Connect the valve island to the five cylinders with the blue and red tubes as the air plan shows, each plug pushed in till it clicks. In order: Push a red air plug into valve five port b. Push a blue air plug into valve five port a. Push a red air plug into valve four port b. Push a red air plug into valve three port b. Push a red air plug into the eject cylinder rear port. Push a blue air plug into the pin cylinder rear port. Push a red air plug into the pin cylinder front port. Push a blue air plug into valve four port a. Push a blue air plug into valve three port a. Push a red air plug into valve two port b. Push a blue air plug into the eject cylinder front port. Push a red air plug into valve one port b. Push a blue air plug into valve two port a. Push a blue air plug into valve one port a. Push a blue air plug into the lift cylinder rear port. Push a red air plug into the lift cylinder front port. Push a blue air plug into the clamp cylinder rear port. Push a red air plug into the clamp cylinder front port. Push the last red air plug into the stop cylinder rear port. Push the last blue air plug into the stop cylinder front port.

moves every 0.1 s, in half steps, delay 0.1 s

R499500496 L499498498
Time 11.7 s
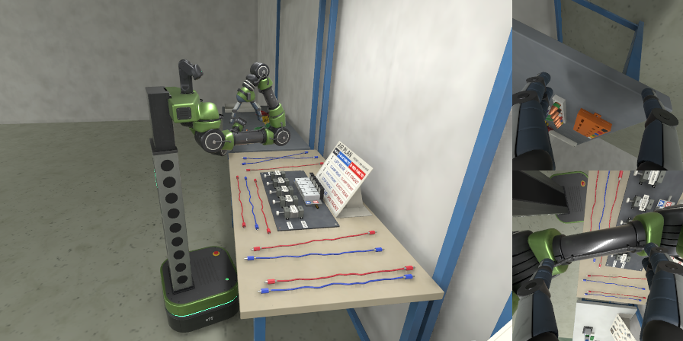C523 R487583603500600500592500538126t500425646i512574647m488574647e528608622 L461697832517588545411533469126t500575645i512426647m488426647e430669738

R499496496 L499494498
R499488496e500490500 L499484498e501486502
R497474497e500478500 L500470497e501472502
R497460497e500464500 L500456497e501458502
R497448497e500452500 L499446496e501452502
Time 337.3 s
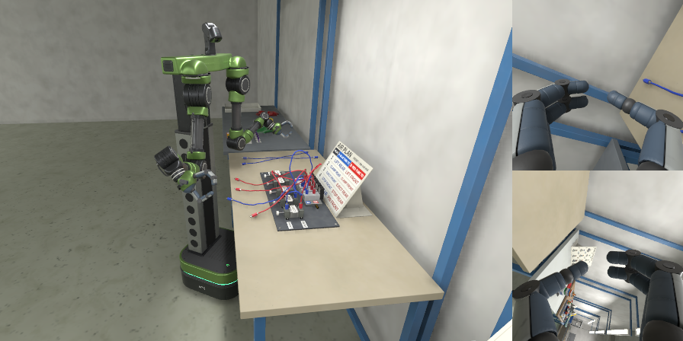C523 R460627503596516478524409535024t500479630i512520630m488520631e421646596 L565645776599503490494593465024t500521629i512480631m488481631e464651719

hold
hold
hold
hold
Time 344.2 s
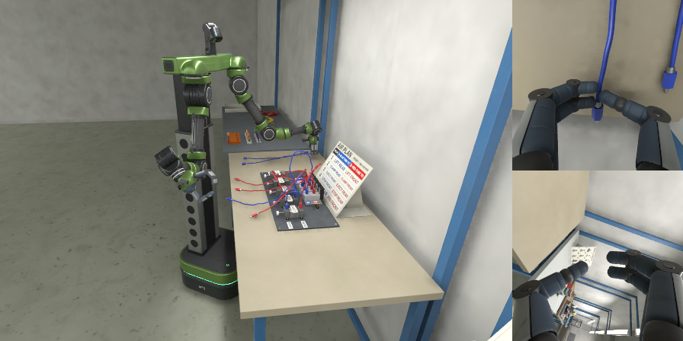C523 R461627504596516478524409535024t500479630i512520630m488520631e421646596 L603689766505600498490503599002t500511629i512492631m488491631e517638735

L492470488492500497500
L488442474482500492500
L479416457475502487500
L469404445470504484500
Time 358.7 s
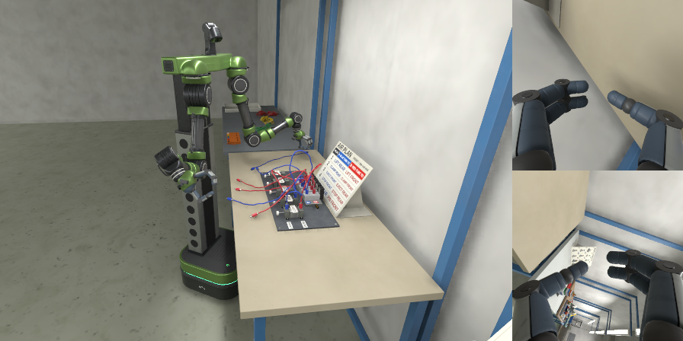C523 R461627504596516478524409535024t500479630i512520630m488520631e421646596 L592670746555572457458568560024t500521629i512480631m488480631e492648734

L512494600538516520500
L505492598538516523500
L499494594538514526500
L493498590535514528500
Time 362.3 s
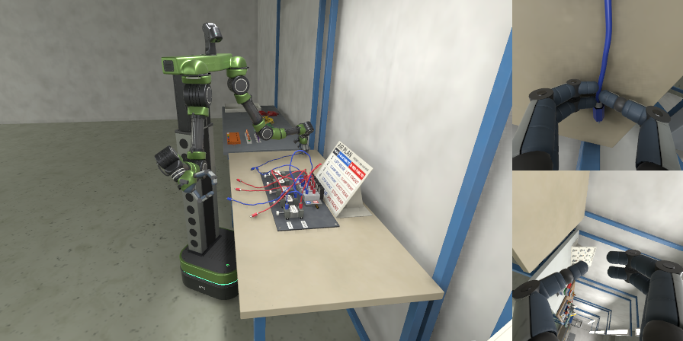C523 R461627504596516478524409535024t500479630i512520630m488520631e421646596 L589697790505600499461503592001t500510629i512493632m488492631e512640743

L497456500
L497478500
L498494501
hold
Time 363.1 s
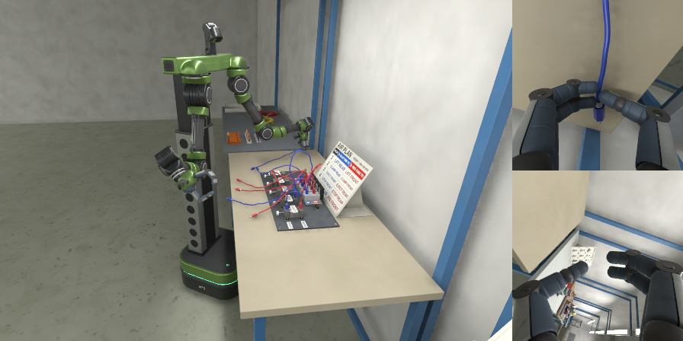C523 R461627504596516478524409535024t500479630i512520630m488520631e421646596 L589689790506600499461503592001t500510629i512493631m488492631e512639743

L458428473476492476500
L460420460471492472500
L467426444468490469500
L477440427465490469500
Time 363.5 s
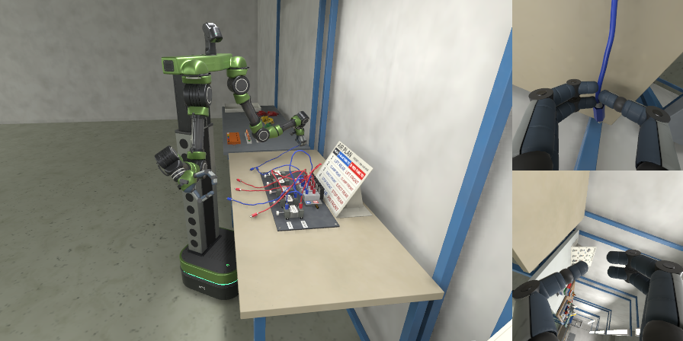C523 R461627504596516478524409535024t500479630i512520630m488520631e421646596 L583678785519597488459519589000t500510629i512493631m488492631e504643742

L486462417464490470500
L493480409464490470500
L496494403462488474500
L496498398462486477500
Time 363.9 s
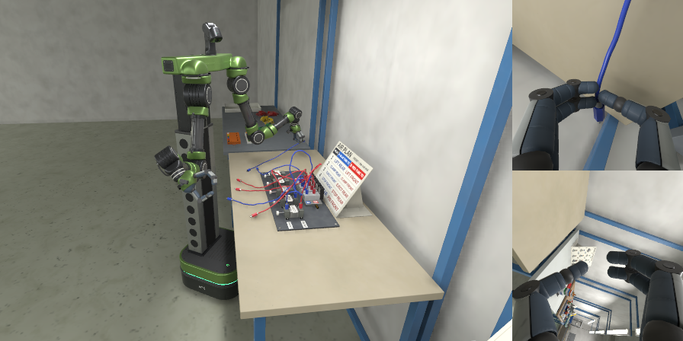C523 R461627504596516478524409535024t500479630i512520630m488520631e421646596 L581670771538588470459544580000t500510629i512493631m488492631e495647739

L495498393459484480500
L490496390457484484500
L484492390456484488500
L480488391457484493500
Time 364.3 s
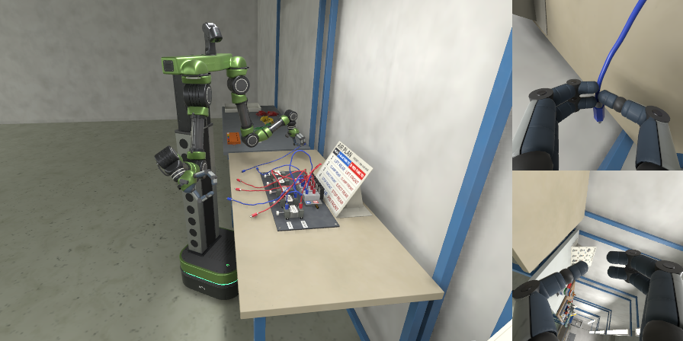C523 R461627504596516478524409535024t500479630i512520630m488520631e421646596 L581669751552573455460567562000t500509629i512493631m488492631e486650734

L474486390456484495500
L471482390456484498500
L470478394453484501500
L471474396453486504500
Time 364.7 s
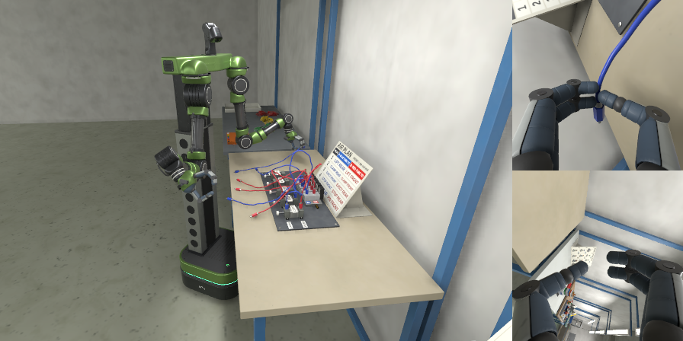C523 R461627504596516478524409535024t500479630i512520630m488520631e421646596 L577666731560558444457582538000t500509629i512493631m488492631e475651729

L474468399454486505500
L475462400455488509500
L476456405455488512500
L476452407455490515500
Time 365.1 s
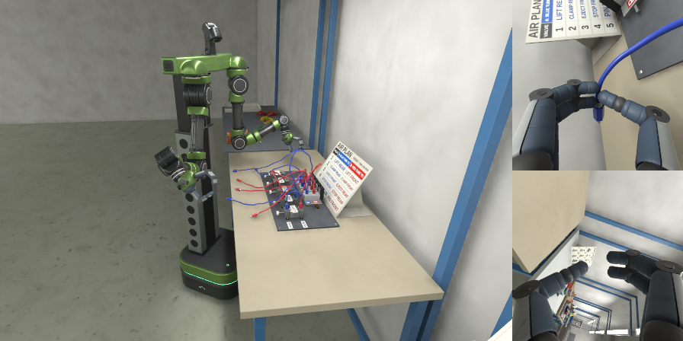C523 R461627504596516478524409535024t500479630i512520630m488520631e421646596 L572660712564543436452587511000t500509629i512493631m488492631e467651726

L475448410455492515500
L474446412456494517500
L474450412458494518500
L473456410457494521500
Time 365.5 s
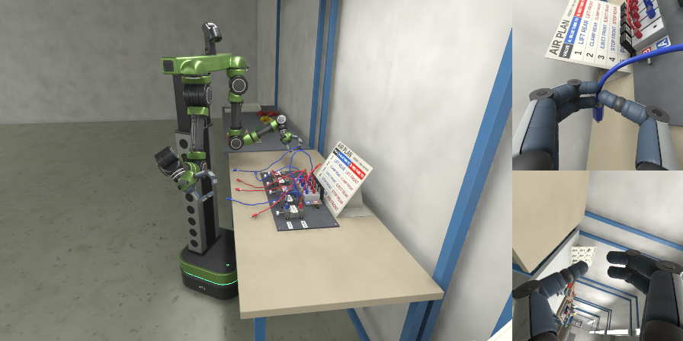C523 R461627504596516478524409535024t500479630i512520630m488520631e421646596 L568651695564531430444581485000t500509629i512493631m488492631e462651726

L474468409457494521500
L477480406457496521500
L480498406457496521500
L483516407456496522500
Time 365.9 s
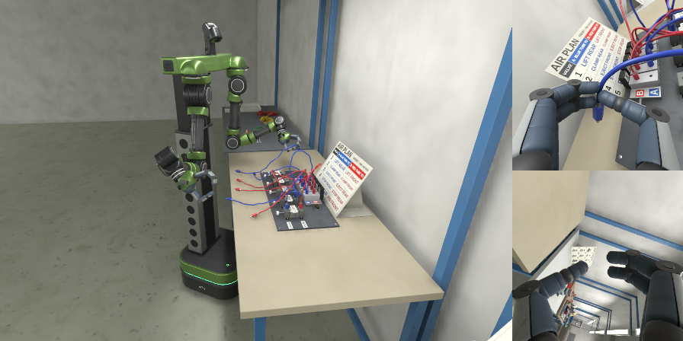C523 R461627504596516478524409535024t500479630i512520630m488520631e421646596 L563644678564521426436567463000t500509629i512494631m488492631e458651727

L485540410457494524500
L488558413460494524500
L494572413460494524500
L501576415461494523500
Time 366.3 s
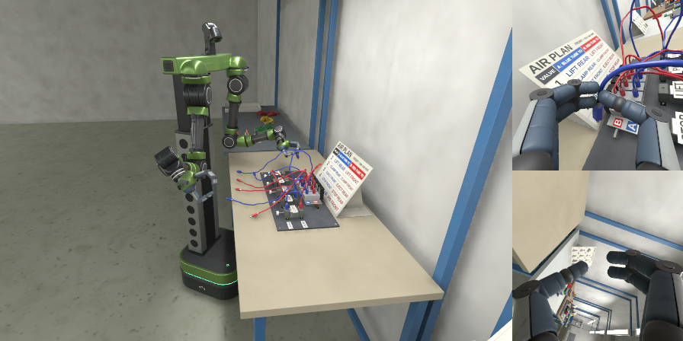C523 R461627504596516478524409535024t500479630i512520630m488520631e421646596 L561649661564511424429545446000t500509629i512494631m488492631e454650730

L509566421467494520500
L512552434475496517500
L514536451482496513500
L509524468487498509500
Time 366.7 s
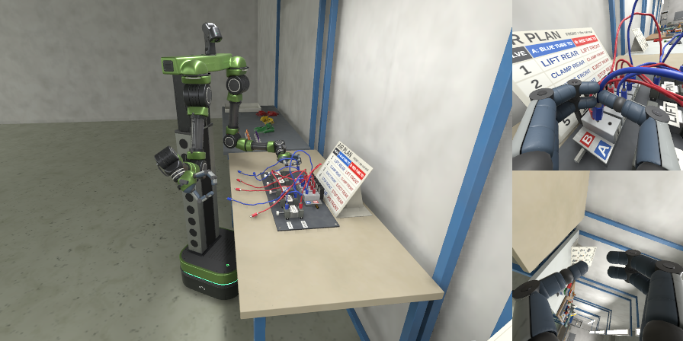C523 R461627504596516478524409535024t500479630i512520630m488520631e421646596 L562661646566503425426524436000t500509629i512494631m488492631e458650731

L506514482491498505500
L501506492
L500502497
hold
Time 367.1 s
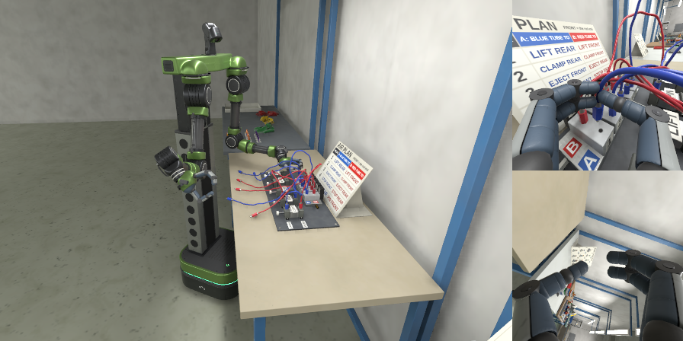C523 R461627503596516478524409535024t500479630i512520630m488520631e421646596 L563664642567501426427516434000t500509629i512494631m488492631e461651731

hold
L500502503500490506500
L500502503499480511500
L497504503499474514500
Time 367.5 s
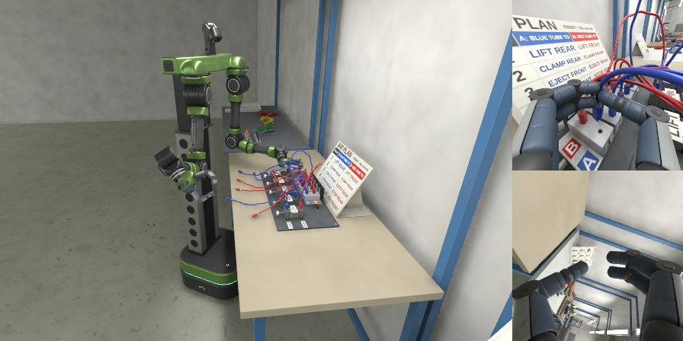C523 R461627503596516478524409535024t500479630i512520630m488520631e421646596 L563664641568502427428516433000t500509629i512494631m488492631e461651731

L497504503497472515500
L500504503497472515500
L500504503499472514500
L500502503499480508500
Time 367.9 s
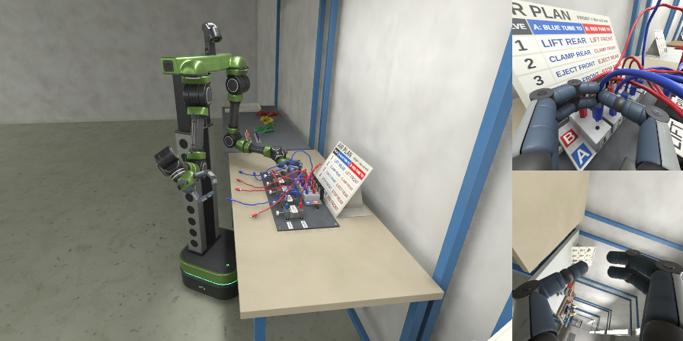C523 R461627504596516478524409535024t500479630i512520630m488520631e421646596 L564665641579508439439509422000t500509629i512494631m488492631e457650734

hold
L498500504498498501500
hold
hold
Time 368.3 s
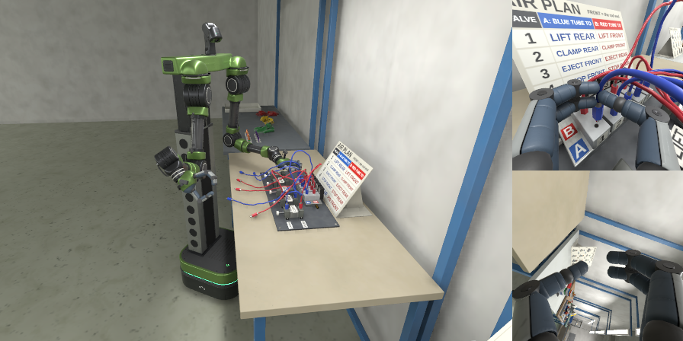C523 R461627503596516478524409535024t500479630i512520630m488520631e421646596 L564666642584511446445506417000t500509629i512494631m488492631e456650736

hold
L498504504502500499500
L500508506
L500510506500500497500
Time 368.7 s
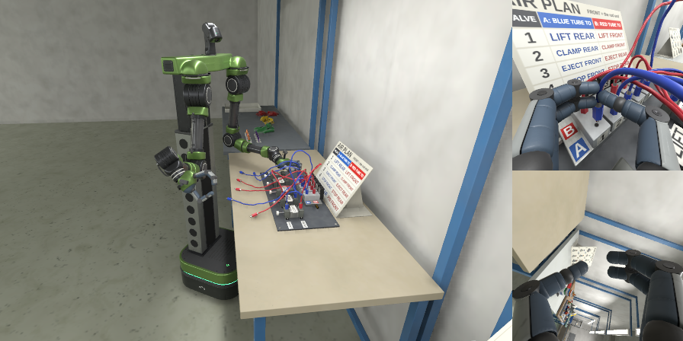C523 R461627503596516478524409535024t500479630i512520630m488520631e421646596 L564667642583511446445507417000t500509629i512494631m488492631e456650736

L498510504
L498510504
L498512504500500500500
L500514503
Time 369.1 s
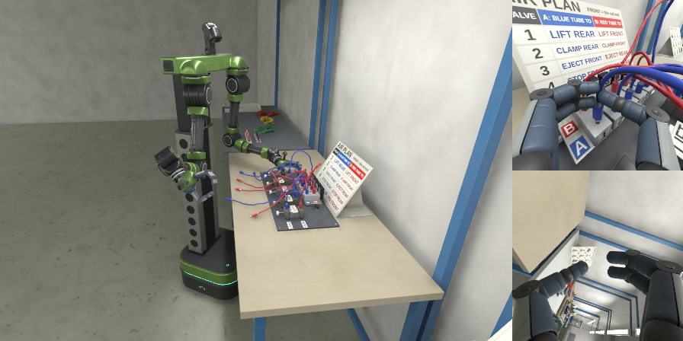C523 R461627503596516478524409535024t500479630i512520630m488520631e421646596 L564669642583510446445507417000t500509629i512494631m488492631e456650736

L498514501
hold
hold
hold
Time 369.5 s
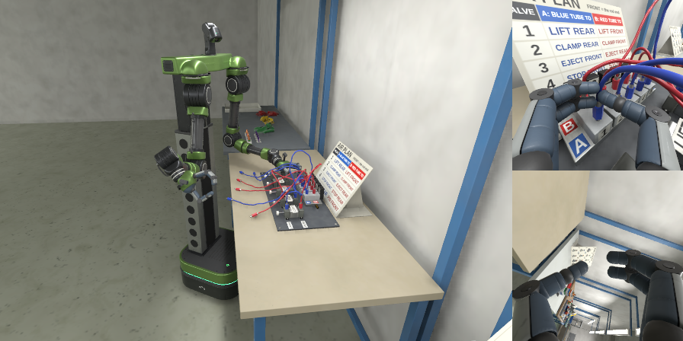C523 R461627504596516478524409535024t500479630i512520630m488520631e421646596 L564670642584510446445507417000t500509628i512494631m488492631e457650736

L500508503
L500514506497500500500
L500520506
L500522503
L498524501500500500500
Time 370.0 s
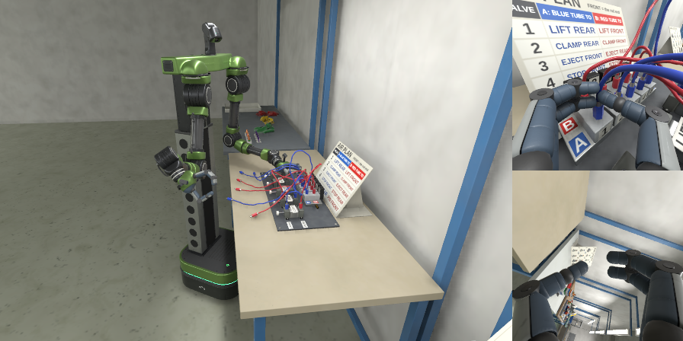C523 R461627504596516478524409535024t500479630i512520630m488520631e421646596 L564672642584509446445507417000t500509628i512494631m488492631e457650735

L497526503
hold
hold
L498508504
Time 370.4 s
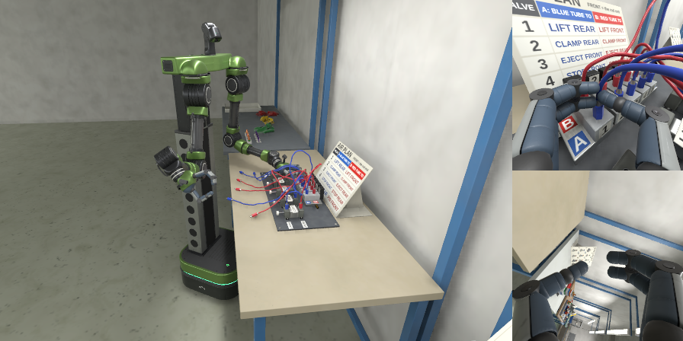C523 R460627504596516478523409535024t500479630i512520630m488520631e421646596 L564673642584508446445507417000t500509628i512494631m488492631e457650735

L498500504
L500494503
L500490503
L498490504
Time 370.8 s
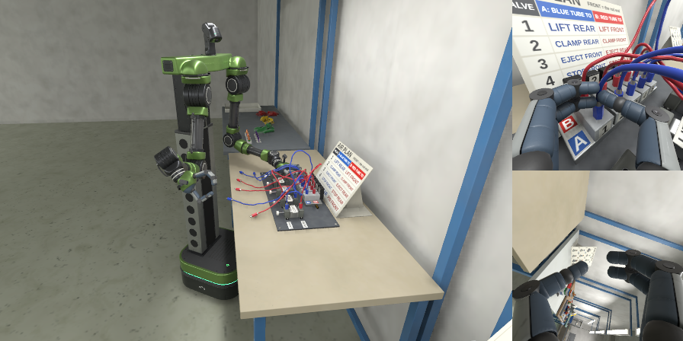C523 R461627503596516478524409535024t500479630i512520630m488520631e421646596 L564673642584509446445507417000t500509628i512494631m488492631e457650735

Lt500495497
Li500504498m500505497
Li500505497
L498494501t500494496m500506496
Lt500493496
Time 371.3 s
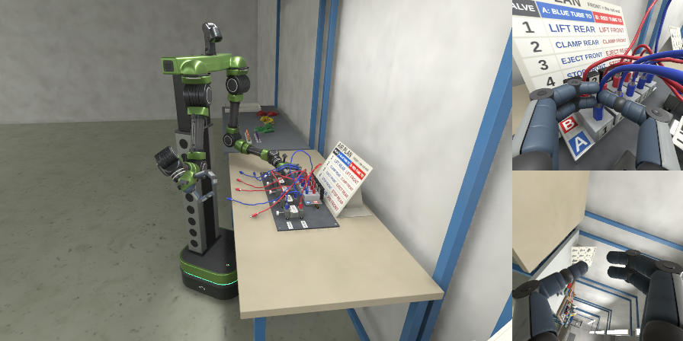C523 R461627503596516478524409535024t500479630i512520630m488520631e421646596 L564672642584509446445507417000t500509629i512494630m488492631e457650736

L495496504t500497497i500502498m500503497
L494498508t500504500i500495500m500496499
L492498509t500508501i500490500m500492500
L488496510t500508501i500490500m500491500
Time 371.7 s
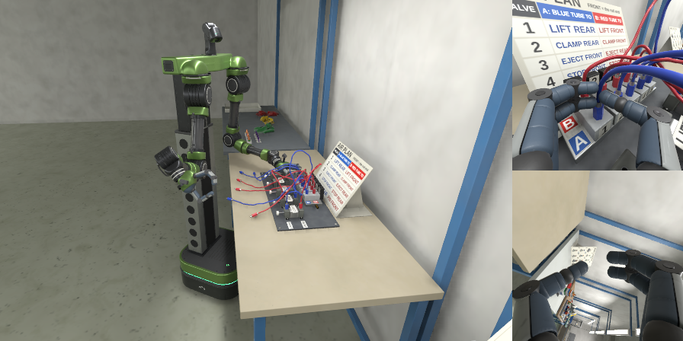C523 R461627503596516478524409535024t500479630i512520630m488520631e421646596 L563672643584509446445507417003t500511628i512491630m488491630e456650736

L481498514i500493500
L474496525t500503500m500496500
L480496557502492509500t500504500i500496500m500496500
L490494590503486519500
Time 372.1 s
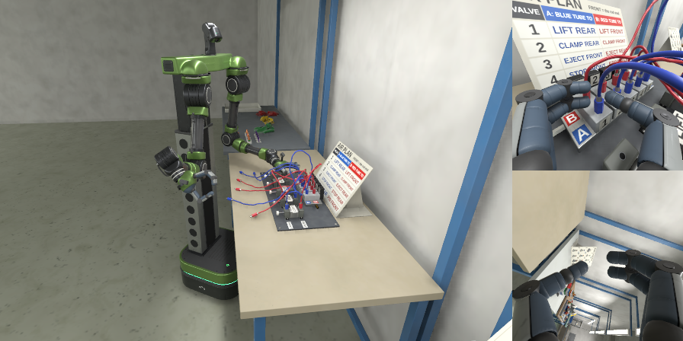C523 R461627503596516478524409535024t500479630i512520630m488520631e421646596 L560671646584510446445507416018t500518629i512483630m488483630e453649738

L496488615505478527500
L491476621506476532500
L473450600503480534500
L454424569500490537500
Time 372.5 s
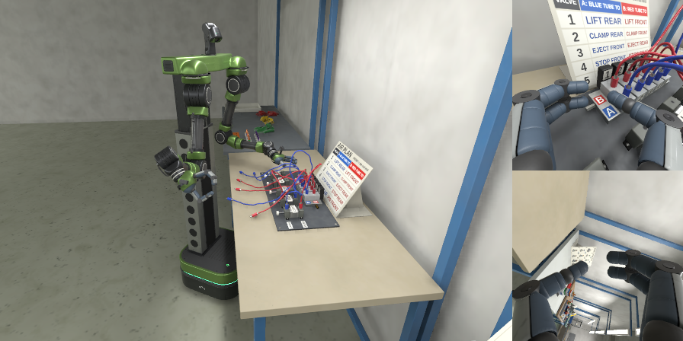C523 R461627504596516478524409535024t500479630i512520630m488520631e421646596 L558669665587526457455501411024t500521629i512480630m488481630e441646740

L449410523496506535500
L449408486495518534500
L446420465493528532500
L436434460493534532500
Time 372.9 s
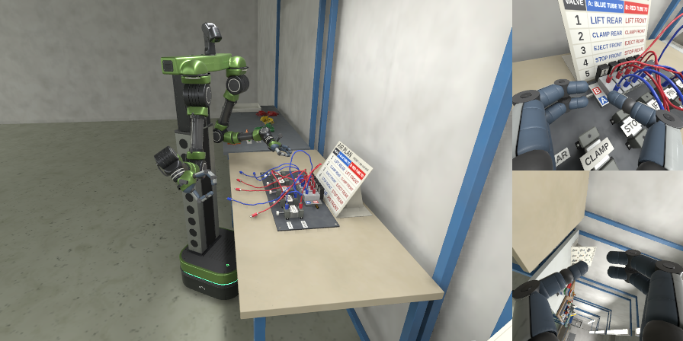C523 R460627504596516478524409535024t500479630i512520630m488520631e421646596 L549654668577543453452490413024t500521629i512480630m488481630e434643740

L426452463495536531500
L419468467495538531500
L413484475496538530500
L408498482501538531500
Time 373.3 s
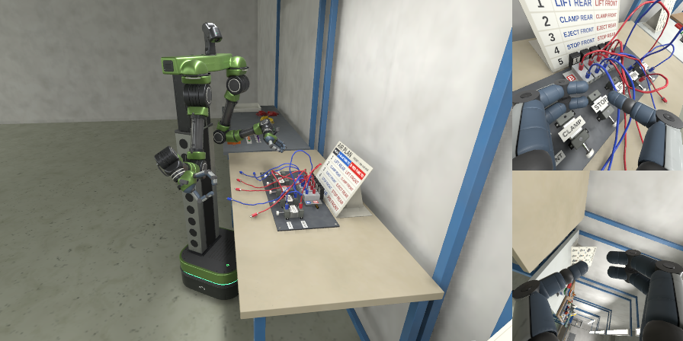C523 R461627504596516478524409535024t500479630i512520630m488520631e421646596 L536646661556554437438477425024t500521629i512480630m488481630e438645738

L403514491505536530500
L397526499509534532500
L393536510515532532500
L394544520519530531500
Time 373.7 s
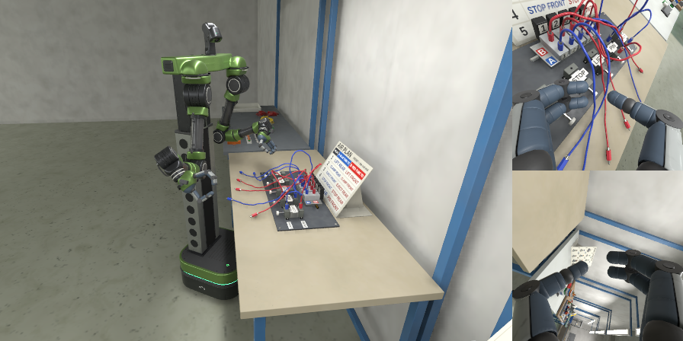C523 R461627504596516478524409535024t500479630i512520630m488520631e421646596 L517649660531565430429466438024t500521629i512480630m488481630e437644739

L396550529523528530500
L401554538529524528500
L409556547535520525500
L415558555538516520500
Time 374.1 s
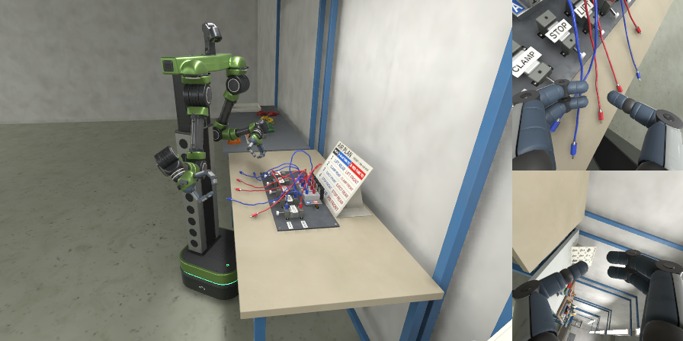C523 R461627504596516478524409535024t500479630i512520630m488520631e421646596 L498658665507579439426463444024t500521629i512480630m488481630e432642743

L426558561543512516500
L434556565544510512500
L448552566546508508500
L457548563546506505500
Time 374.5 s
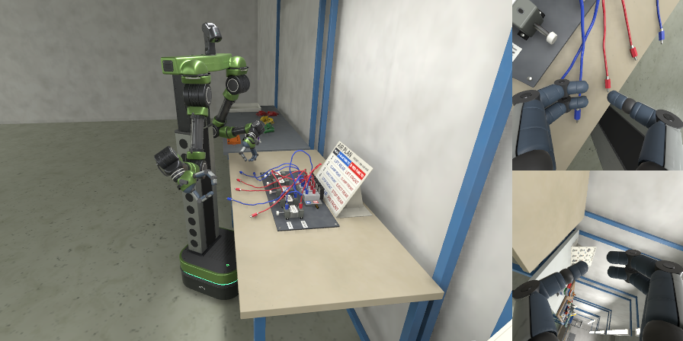C523 R460627504596516478524409535024t500479630i512520630m488520631e421646596 L485669676496592461425471440024t500521629i512480630m488481630e427638750

L469544556547504502500
L478540548547502499500
L486534533541500496500
L493526522537500494500
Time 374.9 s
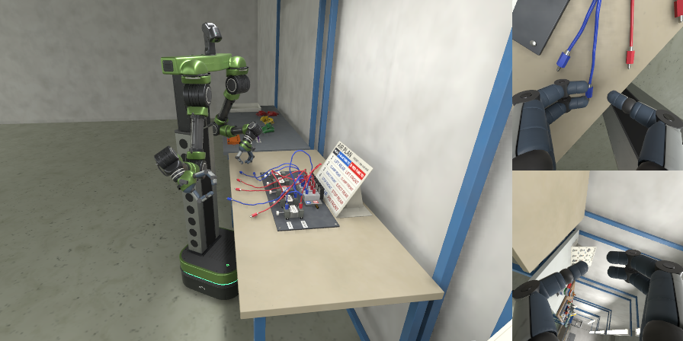C523 R460627504596516478524409535024t500479630i512520630m488520631e421646596 L479677686494599489424488436024t500521629i512480630m488481630e430637758

L496518511529500494500
L498512504520498496500
L498506501510498497500
hold
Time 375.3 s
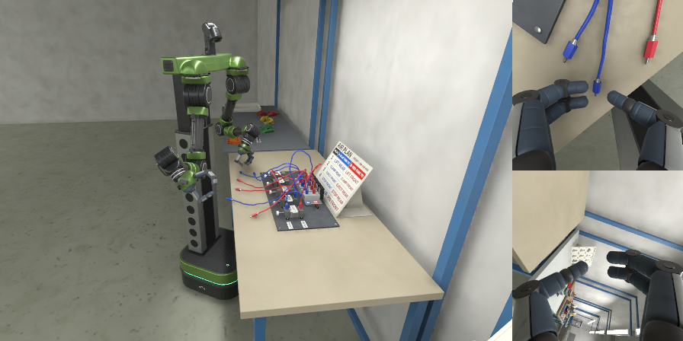C523 R461627504596516478524409535024t500479630i512520630m488520631e421646596 L479680689498600506424502435024t500521629i512480630m488481630e439639763

hold
hold
L500526503504504502500t500496500i500504500m500503500
L501550502505506503500t500498499i500501500m500501500
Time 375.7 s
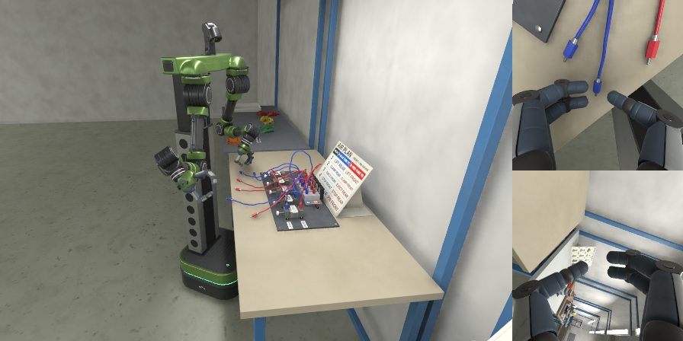C523 R460627504596516478524409535024t500479630i512520630m488520631e421646596 L479681689498600507425503434024t500521629i512480630m488481630e441639763

L502568499505506503500t500497500i500503500m500503500
L502568499504506502500t500498499m500501500
L500562500504504502500t500495498i500504499m500503499
L500552503t500499500i500501500m500501500
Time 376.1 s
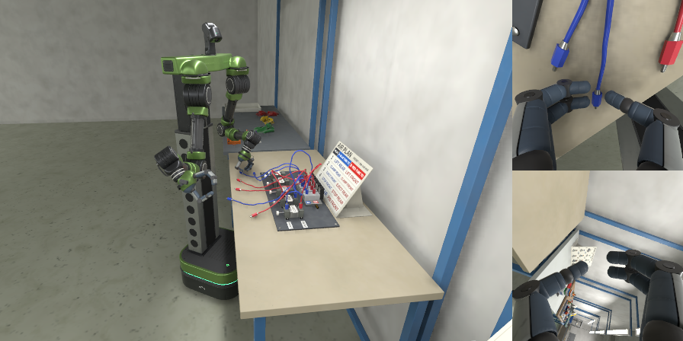C523 R461627504596516478524409535024t500479630i512520630m488520631e421646596 L479692688497599511422504438017t500518629i512483630m488483630e442640762

L500536503t500498499i500502499m500502499
L500520503t500497502i500504501m500504501
hold
Lt500497502i500504501m500504501
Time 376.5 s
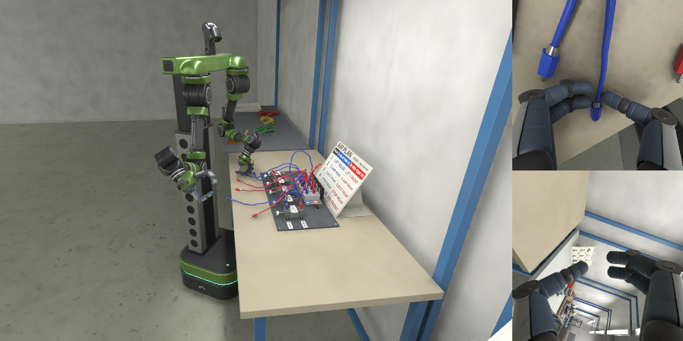C523 R460627504596516478524409535024t500479630i512520630m488520631e421646596 L479698688496599511422504438010t500513628i512486630m488486630e443640762

Lt500497501i500505500m500505500
Lt500496501i500505500m500505500
Li500505500m500500499
Lt500501501i500505500m500499499
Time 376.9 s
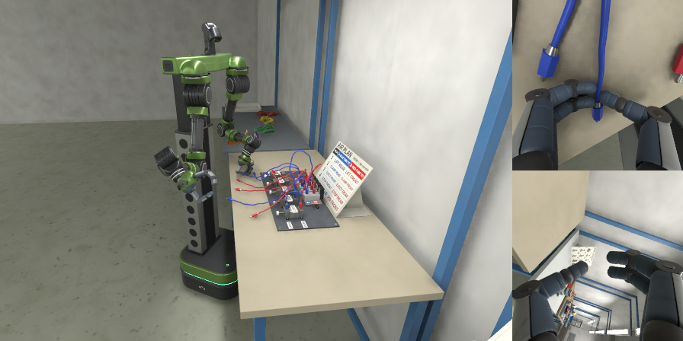C523 R460627504596516478524409535024t500479630i512520630m488520631e421646596 L479698688496599511422504438003t500510629i512490631m488490631e443640762

Li500503500
Lt500498499i500502499m500504499
L500494503t500495498i500503498m500506498
L500480503t500496499i500502499m500505499
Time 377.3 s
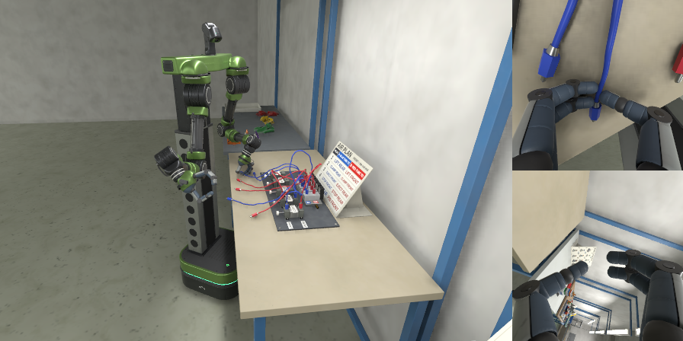C523 R460627504596516478524409535024t500479630i512520630m488520631e421646596 L479698688497599511422504438003t500511629i512492631m488489631e443640762

L500458503i500503498
L500444503t500496498
L500456503m500503498
Lt500497498
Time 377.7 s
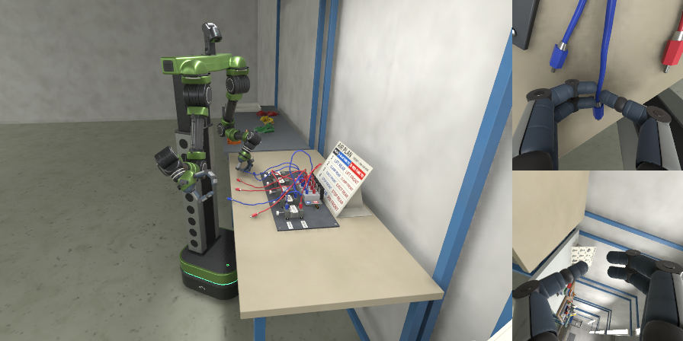C523 R461627504596516478524409535024t500479630i512520630m488520631e421646596 L479691689496599511422504438003t500511629i512491631m488491631e443640762

hold
hold
hold
Lm500502499
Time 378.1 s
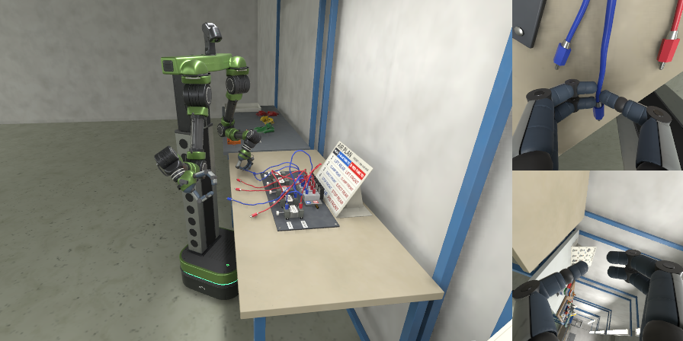C523 R461627504596516478524409535024t500479630i512520630m488520631e421646596 L479689689496599511422504438003t500511629i512491631m488491630e443640762

R500494503 L498496501
R500484503e500486500 L498484501e501486502
R500468503e500470500 L498470501e501470502
R500454503e500456500 L500454503e500456500
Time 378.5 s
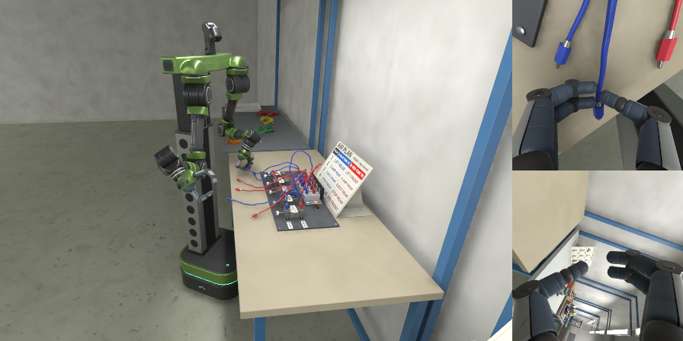C523 R461626504596516478524409535024t500479630i512520630m488520631e421646595 L479687688496599512422504438003t500511629i512491631m488491630e443640762

R500442503e499450496 L500444503e500452500
R500440503e499448496 L500440503e500450500
R498440501e499448496 L501442502e500450500
R498444501e500448497 L501446502e500450500
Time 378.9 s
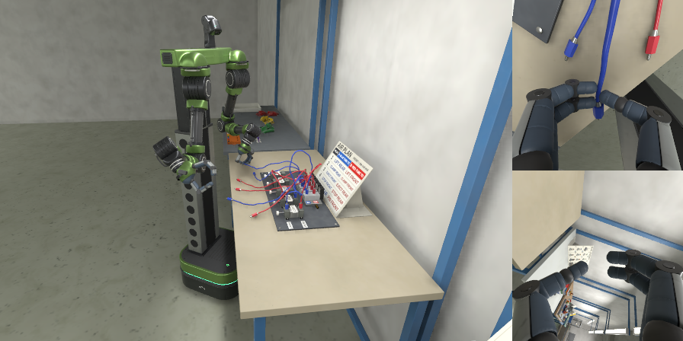C523 R461616504596516478524409535024t500479630i512520630m488520631e421638595 L479678689496599511422504438003t500511629i512491631m488491630e443632762

R498448501e500450500 L501450502e500450500
R500450503e500450500 L498452501e501450502
R500450503e501450502 L498452501e501450502
R500450503e500450500 L500450503e501450502
